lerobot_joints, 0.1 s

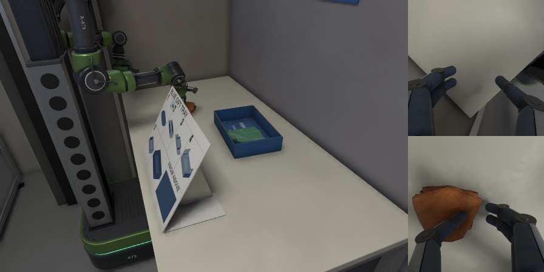R joints -19 -12 98 35 -57 124, 396 -49 33, 2 5 -100, -45 -89 -6, 32, tips 0 -25 145, 12 24 147, -12 24 147. L joints 8 -48 133 16 -100 21, 189 204 113, 37 4 -93, -78 -52 -34, 66, tips 0 42 146, 12 -41 146, -12 -41 147. Torso joints 748. Base. Camera 156 -1223 625, 24 81 -53, 95 -30 -4
{"right_j1.pos": -19.1, "right_j2.pos": -12.2, "right_j3.pos": 97.8, "right_j4.pos": 35.0, "right_j5.pos": -57.2, "right_j6.pos": 123.8, "right_grip.pos": 25, "right_thumb_x.pos": 0.0, "right_thumb_y.pos": -24.8, "right_thumb_z.pos": 145.3, "right_index_x.pos": 11.5, "right_index_y.pos": 24.2, "right_index_z.pos": 146.6, "right_middle_x.pos": -11.5, "right_middle_y.pos": 24.2, "right_middle_z.pos": 146.7, "left_j1.pos": 8.5, "left_j2.pos": -48.5, "left_j3.pos": 133.2, "left_j4.pos": 16.0, "left_j5.pos": -100.0, "left_j6.pos": 20.7, "left_grip.pos": 52, "left_thumb_x.pos": 0.0, "left_thumb_y.pos": 42.0, "left_thumb_z.pos": 145.7, "left_index_x.pos": 11.5, "left_index_y.pos": -41.2, "left_index_z.pos": 146.4, "left_middle_x.pos": -11.5, "left_middle_y.pos": -40.9, "left_middle_z.pos": 146.5, "t1.pos": 747.5, "forward.pos": 0.0, "left.pos": 0.0, "turn_left.pos": 0.0}

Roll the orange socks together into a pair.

{"right_j1.pos": -19.1, "right_j2.pos": -12.3, "right_j3.pos": 98.7, "right_j4.pos": 34.7, "right_j5.pos": -57.9, "right_j6.pos": 124.3, "right_grip.pos": 40, "right_thumb_x.pos": 0.0, "right_thumb_y.pos": -39.3, "right_thumb_z.pos": 145.3, "right_index_x.pos": 11.5, "right_index_y.pos": 36.7, "right_index_z.pos": 146.5, "right_middle_x.pos": -11.5, "right_middle_y.pos": 36.7, "right_middle_z.pos": 146.7, "left_j1.pos": 8.5, "left_j2.pos": -48.5, "left_j3.pos": 133.2, "left_j4.pos": 16.0, "left_j5.pos": -100.0, "left_j6.pos": 20.7, "left_grip.pos": 53, "left_thumb_x.pos": 0.0, "left_thumb_y.pos": 42.0, "left_thumb_z.pos": 145.7, "left_index_x.pos": 11.5, "left_index_y.pos": -41.3, "left_index_z.pos": 146.3, "left_middle_x.pos": -11.5, "left_middle_y.pos": -41.0, "left_middle_z.pos": 146.4, "t1.pos": 747.5, "forward.pos": 0.0, "left.pos": -0.1, "turn_left.pos": 0.0}
